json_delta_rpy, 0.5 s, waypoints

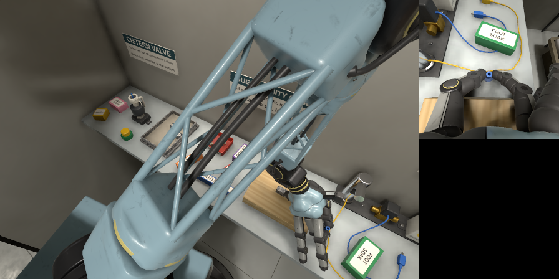R 424 -385 37, -16 -67 -72, -98 17 6, 9, tips 0 -17 176, 30 123 159, 0 15 177, -30 121 161. Camera 102 -169 745, 55 29 -78, 41 -91 -5

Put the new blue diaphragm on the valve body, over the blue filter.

{"arm": {"position": {"x": 1.3, "y": 3.6, "z": 28.5}, "grip": 0.00, "thumb": {"thumb_x": 0.0, "thumb_y": 6.9, "thumb_z": -2.6}, "index": {"index_x": 0.0, "index_y": -14.7, "index_z": 11.0}, "middle": {"middle_x": 0.0, "middle_y": -11.7, "middle_z": -4.3}, "ring": {"ring_x": 0.0, "ring_y": -11.3, "ring_z": 8.6}}}
